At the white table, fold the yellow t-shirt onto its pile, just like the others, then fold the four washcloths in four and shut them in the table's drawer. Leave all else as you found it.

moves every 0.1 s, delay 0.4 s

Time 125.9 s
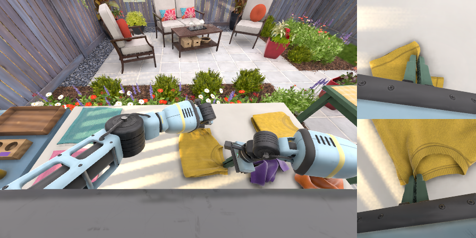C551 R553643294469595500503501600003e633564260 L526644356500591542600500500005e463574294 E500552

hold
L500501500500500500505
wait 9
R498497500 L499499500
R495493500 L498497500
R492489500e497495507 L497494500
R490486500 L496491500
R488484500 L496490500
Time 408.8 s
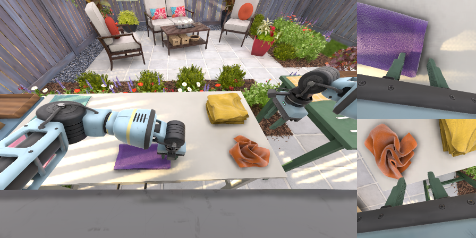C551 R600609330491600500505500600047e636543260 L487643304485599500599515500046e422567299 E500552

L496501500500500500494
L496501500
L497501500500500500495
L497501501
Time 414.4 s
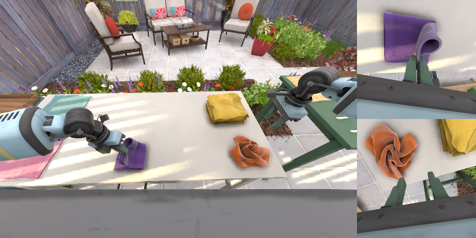C551 R600609330491600500505500600047e636543260 L439627304531595500595469500005e363554259 E500552

L491513500500500497500
L491513500500500496500
L494511500500500497500
L496508500500500498500
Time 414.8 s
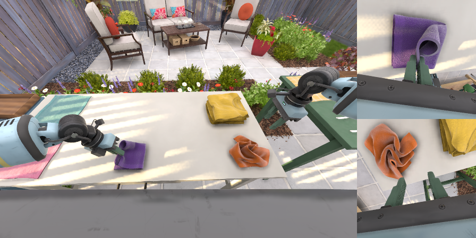C551 R600609330491600500505500600047e636543260 L434632304536593500593464500005e361555254 E500552

L499503500500500499500
hold
L500500500
hold
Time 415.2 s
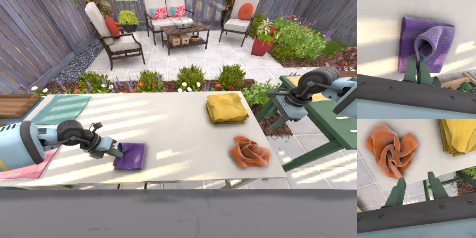C551 R600609330491600500505500600047e636543260 L431637304540591500591460500005e360557252 E500552

L500501500
L500503500500500499500
L499506500500500498510
L498504500500500498506
L497501500500500499518
L496498500500500500500
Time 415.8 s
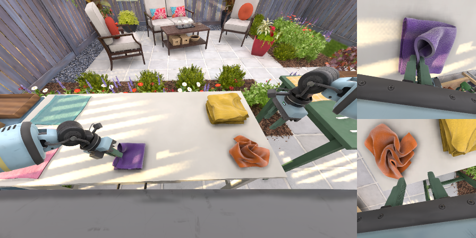C551 R600609330491600500505500600047e636543260 L430637304541591500591459500005e360557252 E500552

L495498500500500500519
L495497500
L494497500500500500511
L493497500
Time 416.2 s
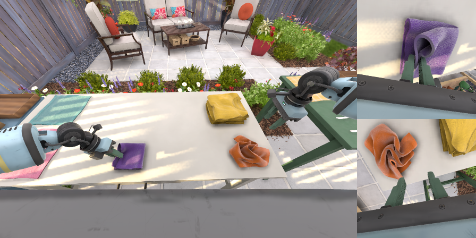C551 R600609330491600500505500600047e636543260 L429639304543590500590457500023e360557251 E500552

L491497500500500501504
L490496500
L489494501500500502500
L491489501500500505500
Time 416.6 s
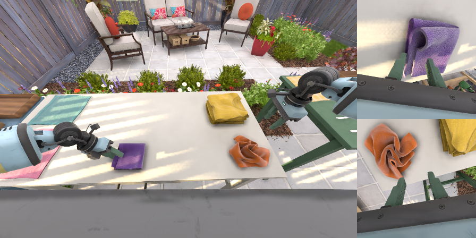C551 R600609330491600500505500600047e636543260 L427638304543590500590457500046e359556249 E500552

L496484500500500506500
L498482500500500507500
L498483500500500507500
L498490500
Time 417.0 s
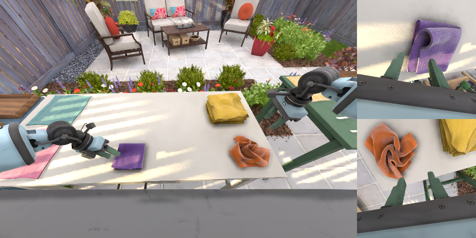C551 R600609330491600500505500600047e636543260 L423635304540592500592460500050e358554247 E500552

hold
hold
hold
hold
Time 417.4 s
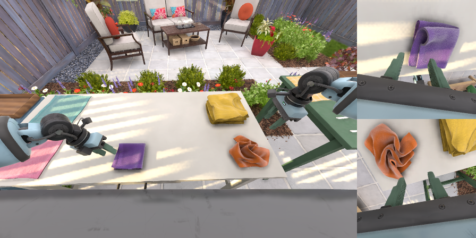C551 R600609330491600500505500600047e636543260 L422628304531595501595469500050e358552247 E500552

hold
L501500500
hold
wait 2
L506496502500502502500e503497509
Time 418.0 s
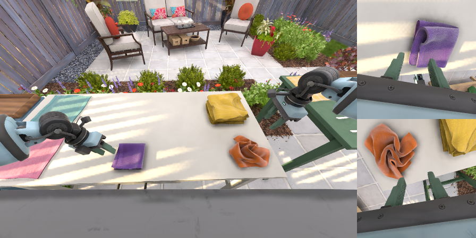C551 R600609330491600500505500600047e636543260 L421628304531595500595469500050e358552248 E500552

L513491506501505503496
L521484511503509505500
L527481513503511506496
L531482513503511506500
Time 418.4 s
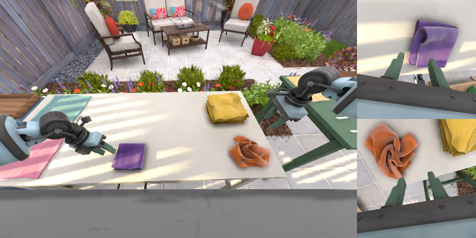C551 R600609330491600500505500600047e636543260 L423627304530595500595470499050e358552249 E500552

L533486513503512506500
R499500500500498501500 L535492512504512504500
R498500500499496502497 L536497511504511502500
R497500500499495502500 L537500509503511501500e524501530
